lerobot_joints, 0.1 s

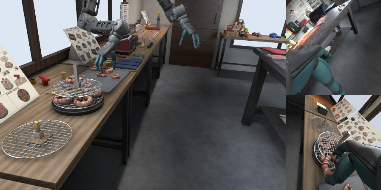R joints -1 21 8 95 -15 -96 88, 416 -515 1023, 0 2 -100, -13 -99 -2, 60, tips 15 9 124, 24 85 126, 6 84 125, -11 43 55. L joints 33 18 -53 94 8 -78 53, 562 45 1103, 0 0 -100, -100 0 0, 96, tips 15 12 123, 21 -106 124, 4 -106 125, -13 -107 122. Torso joints 638. Base. Camera 1245 -1207 1368, -58 70 -42, 75 66 5
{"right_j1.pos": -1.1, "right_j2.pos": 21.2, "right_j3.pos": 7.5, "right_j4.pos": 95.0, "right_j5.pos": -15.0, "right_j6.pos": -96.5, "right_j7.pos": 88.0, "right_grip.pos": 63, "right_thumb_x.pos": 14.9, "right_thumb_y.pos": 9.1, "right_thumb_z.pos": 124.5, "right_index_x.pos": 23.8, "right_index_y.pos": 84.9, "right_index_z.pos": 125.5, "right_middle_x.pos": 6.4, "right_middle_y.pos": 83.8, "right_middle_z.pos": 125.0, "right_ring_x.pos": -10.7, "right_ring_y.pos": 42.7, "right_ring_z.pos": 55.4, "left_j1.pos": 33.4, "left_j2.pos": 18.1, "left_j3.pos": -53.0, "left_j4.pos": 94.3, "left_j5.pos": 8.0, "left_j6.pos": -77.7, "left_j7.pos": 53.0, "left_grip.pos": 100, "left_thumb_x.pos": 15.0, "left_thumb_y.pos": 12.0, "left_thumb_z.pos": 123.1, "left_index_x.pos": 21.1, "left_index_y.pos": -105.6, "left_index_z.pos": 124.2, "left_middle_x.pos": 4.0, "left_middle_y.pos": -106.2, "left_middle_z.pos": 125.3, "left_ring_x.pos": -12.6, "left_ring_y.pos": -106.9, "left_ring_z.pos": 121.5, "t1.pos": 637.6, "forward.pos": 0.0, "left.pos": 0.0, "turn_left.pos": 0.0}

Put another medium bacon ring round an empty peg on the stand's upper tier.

{"right_j1.pos": 6.7, "right_j2.pos": 24.7, "right_j3.pos": 8.1, "right_j4.pos": 86.4, "right_j5.pos": -13.5, "right_j6.pos": -95.7, "right_j7.pos": 86.4, "right_grip.pos": 47, "right_thumb_x.pos": 15.3, "right_thumb_y.pos": 22.6, "right_thumb_z.pos": 123.5, "right_index_x.pos": 23.2, "right_index_y.pos": 77.5, "right_index_z.pos": 125.3, "right_middle_x.pos": 6.1, "right_middle_y.pos": 76.8, "right_middle_z.pos": 124.0, "right_ring_x.pos": -10.3, "right_ring_y.pos": 42.4, "right_ring_z.pos": 55.7, "left_j1.pos": 33.4, "left_j2.pos": 18.1, "left_j3.pos": -53.0, "left_j4.pos": 94.3, "left_j5.pos": 8.0, "left_j6.pos": -77.7, "left_j7.pos": 53.0, "left_grip.pos": 100, "left_thumb_x.pos": 15.0, "left_thumb_y.pos": 12.0, "left_thumb_z.pos": 123.1, "left_index_x.pos": 21.1, "left_index_y.pos": -105.6, "left_index_z.pos": 124.2, "left_middle_x.pos": 4.0, "left_middle_y.pos": -106.2, "left_middle_z.pos": 125.3, "left_ring_x.pos": -12.6, "left_ring_y.pos": -106.9, "left_ring_z.pos": 121.5, "t1.pos": 637.8, "forward.pos": 0.1, "left.pos": -0.2, "turn_left.pos": 0.0}
